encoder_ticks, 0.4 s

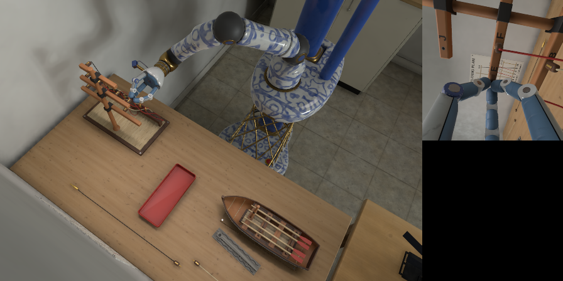R joints 32 54 -34 104 134 93 57, 552 -387 259, 100 0 0, 0 35 -94, 4, tips 0 -12 146, 5 3 143, -11 5 147. Torso joints 590. Base. Camera 964 156 1152, -42 -21 -88, -55 84 6
2414,2663,1665,3237,3573,3109,2701,4,0,-12,146,5,3,143,-11,5,147,590,0,0,2048

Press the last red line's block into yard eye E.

2431,2650,1633,3296,3541,3167,2679,13,0,-14,147,13,7,147,-13,7,147,590,0,0,2048
